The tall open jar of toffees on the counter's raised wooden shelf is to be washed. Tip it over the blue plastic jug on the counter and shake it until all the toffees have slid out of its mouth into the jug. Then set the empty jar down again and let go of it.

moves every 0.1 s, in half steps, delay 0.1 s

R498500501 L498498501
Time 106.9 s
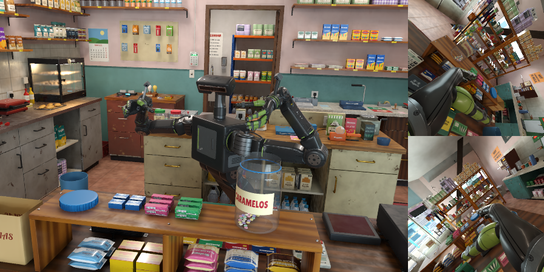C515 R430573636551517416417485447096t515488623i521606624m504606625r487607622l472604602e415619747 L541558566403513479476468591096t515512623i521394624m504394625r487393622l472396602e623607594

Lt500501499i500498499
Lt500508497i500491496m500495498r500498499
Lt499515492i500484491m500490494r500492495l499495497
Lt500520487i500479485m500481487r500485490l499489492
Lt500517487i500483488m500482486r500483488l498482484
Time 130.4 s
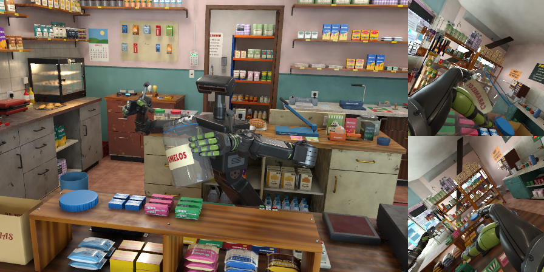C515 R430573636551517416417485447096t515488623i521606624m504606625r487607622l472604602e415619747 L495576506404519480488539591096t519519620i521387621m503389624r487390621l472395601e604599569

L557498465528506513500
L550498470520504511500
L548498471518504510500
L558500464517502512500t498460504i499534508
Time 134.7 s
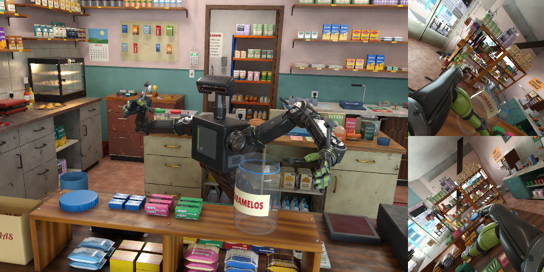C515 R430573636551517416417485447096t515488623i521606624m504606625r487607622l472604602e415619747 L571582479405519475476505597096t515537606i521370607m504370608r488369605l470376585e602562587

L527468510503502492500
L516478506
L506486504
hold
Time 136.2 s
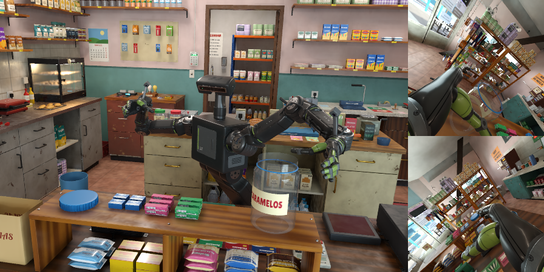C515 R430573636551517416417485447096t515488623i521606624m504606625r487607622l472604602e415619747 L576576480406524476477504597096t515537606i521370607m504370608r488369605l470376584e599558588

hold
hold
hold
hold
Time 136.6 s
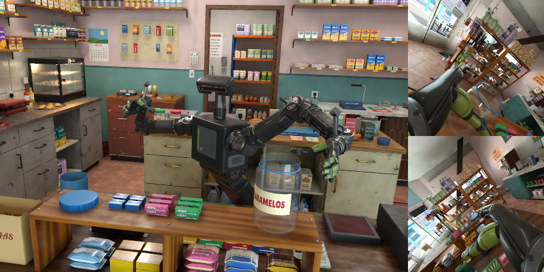C515 R430573636551517416417485447096t515488623i521606624m504606625r487607622l472604602e415619747 L576576480406524476477504597096t515537606i521370607m504370608r488369605l470376584e599558588

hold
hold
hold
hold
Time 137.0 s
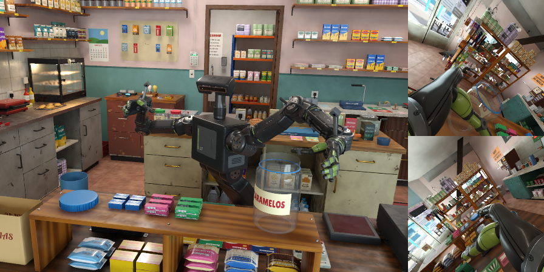C515 R430573636551517416417485447096t515488623i521606624m504606625r487607622l472604602e415619747 L576576480406524476477504597096t515537606i521370607m504370608r488369605l470376584e599558588

hold
hold
hold
hold
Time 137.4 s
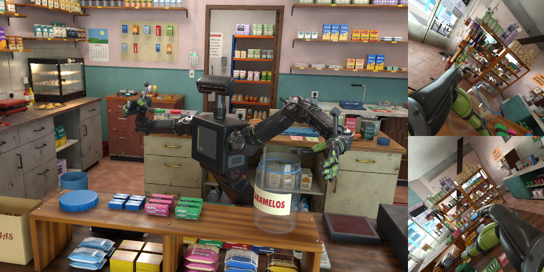C515 R430573636551517416417485447096t515488623i521606624m504606625r487607622l472604602e415619747 L576576480406524476477504597096t515537606i521370607m504370608r488369605l470376584e599558588

done
